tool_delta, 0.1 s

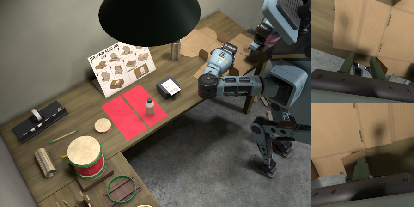R 552 1493 1457, -17 98 3, 67 10 73, 0. L 356 1470 1298, -2 99 12, 69 -7 72, 43. Base. Camera 1531, -2 81 59, 100 3 0

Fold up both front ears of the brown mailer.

R512533481497498501540 L536464495501494500533 B500500500
